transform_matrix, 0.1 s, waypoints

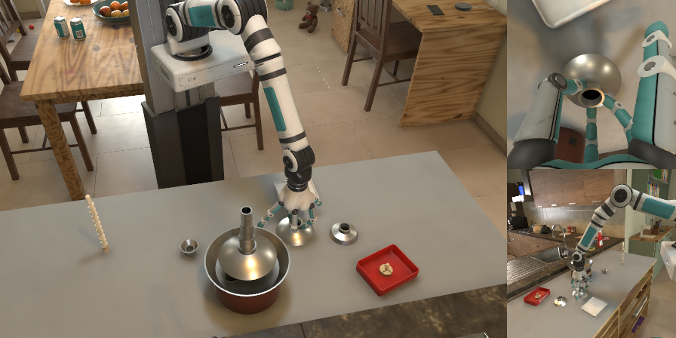R 652 42 39, 5 -1 -100, 99 -9 5, 35, tips 0 -26 146, 104 -34 137, 15 21 146, -15 21 146, -104 -34 137. Base. Camera 1384 -542 1096, -64 38 -67, 51 86 0
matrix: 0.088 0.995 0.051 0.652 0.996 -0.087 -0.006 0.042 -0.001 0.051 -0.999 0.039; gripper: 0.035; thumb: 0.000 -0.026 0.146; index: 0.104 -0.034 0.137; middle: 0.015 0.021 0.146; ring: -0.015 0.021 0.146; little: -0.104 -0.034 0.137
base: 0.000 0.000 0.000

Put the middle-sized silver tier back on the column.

matrix: 0.087 0.995 0.054 0.652 0.996 -0.087 -0.005 0.041 0.000 0.054 -0.999 0.040; gripper: 0.021; thumb: 0.000 -0.011 0.139; index: 0.100 -0.032 0.139; middle: 0.007 0.010 0.140; ring: -0.007 0.009 0.140; little: -0.099 -0.032 0.139
